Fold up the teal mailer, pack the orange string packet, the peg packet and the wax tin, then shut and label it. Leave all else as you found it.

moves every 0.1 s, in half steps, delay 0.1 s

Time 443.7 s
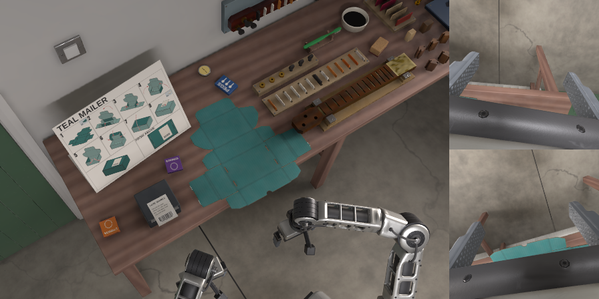C563 R555858359500600500410500457110e625817349 L488857325500600500410500457110e466817257

hold
R500496500 L500496500
R500484500e500484500 L500484500e500484500
R500468500e500466500 L500468500e500466500
R500454500e500456500 L500454500e500456500
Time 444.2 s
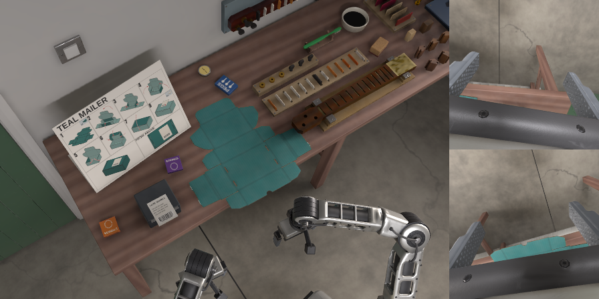C563 R555856359500600500410500457110e625816349 L488855325500600500410500457110e466816257

R500446500e497454499 L500446500e503454501
R500448500e497454499 L500448500e503454501
R499456498e500456500 L500456500e500456500
R500460500e500458500 L500460500e500458500
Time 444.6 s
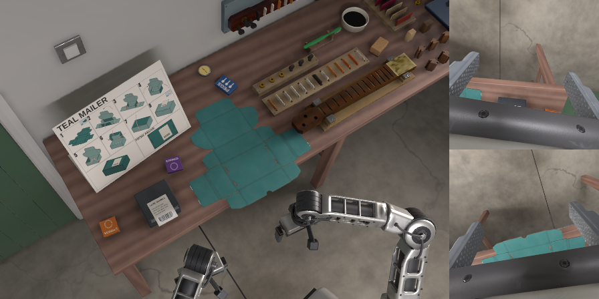C563 R555845359500600500410500457110e625806349 L488844325500600500410500457110e467806257

R500458500e500458500 L500458500e500460500
R500460500e500458500 L500460500e500460500
R500460500e500458500 L500460500e500458500
R500464500e501460502 L500464500e497460499
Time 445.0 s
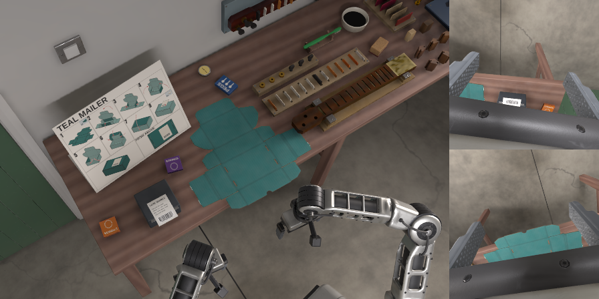C563 R555836359500600500410500457110e625797349 L488835325500600500410500457110e467797257

R500474500e503464503 L500474500e497464499
hold
hold
hold
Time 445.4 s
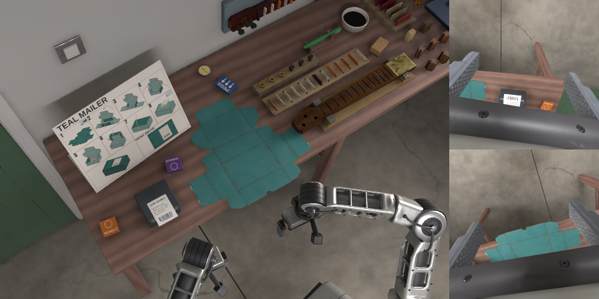C563 R555832359500600500410500457110e625790349 L488831325500600500410500457110e466790257

hold
hold
B499500495
B497500483
B494500467
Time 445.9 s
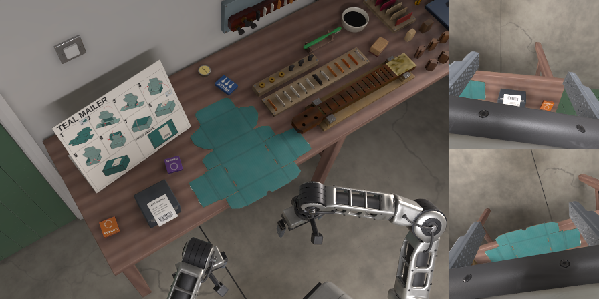C563 R555832359500600500409500458110e625791349 L488831325500600500409500458110e466791257

L503498501 B491500452
R504498501 B489501440
L503500501 B488501432
B487501429
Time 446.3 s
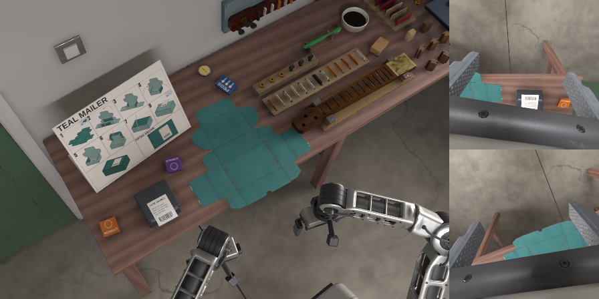C563 R570832358500600500405500470110e638791339 L498831333500600500405500470110e468791269

B487501432
B489501439
B491500449
B494500463
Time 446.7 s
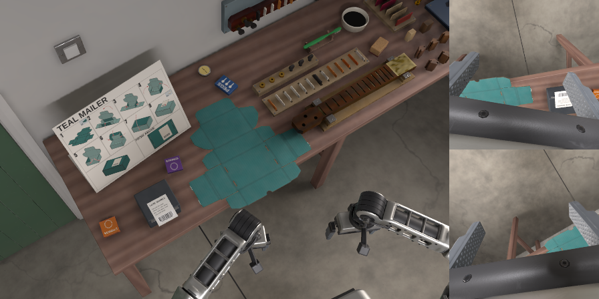C563 R591832352500600500401500489110e654791319 L516831341500600500401500489110e474791285

R498502501 B496500480
L497500499
R496500501 L496500499
hold
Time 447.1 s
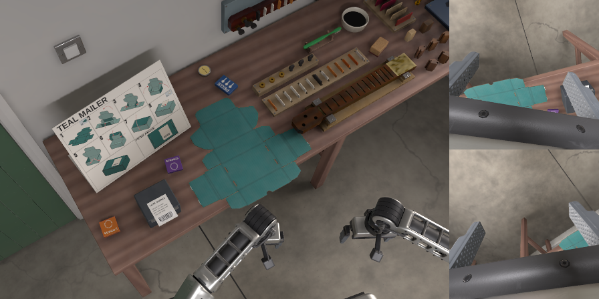C563 R598832349500600500400500497110e659791312 L523831344500600500400500497110e477791290

hold
hold
hold
B506500492
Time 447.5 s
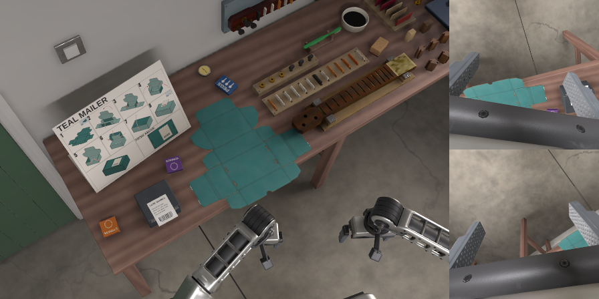C563 R598832349500600500400500496110e658791312 L522831344500600500400500496110e476791290

B516500477
B528499460
R504502505 L502502506 B538498447
L503502503 B546497437
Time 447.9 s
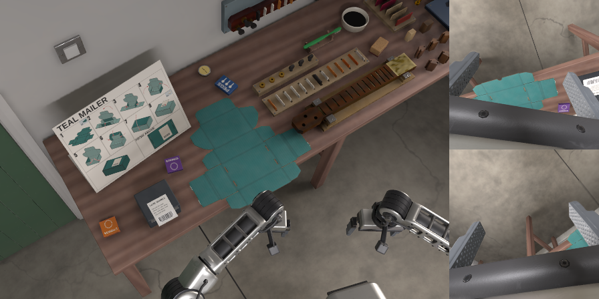C563 R606832355500600500400500505110e662791313 L530831356500600500400500504110e479791302

B550497430
L503500501 B551497428
B549497431
B545497438
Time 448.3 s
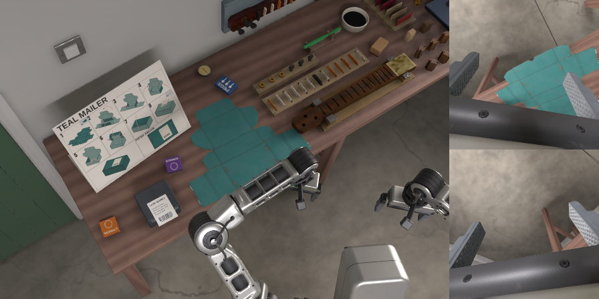C563 R628832368500600500403500525110e674791316 L554831385500600500403500525110e493791341

B537498448
R499500498 B527499461
B516500477
R497498497 L497498497
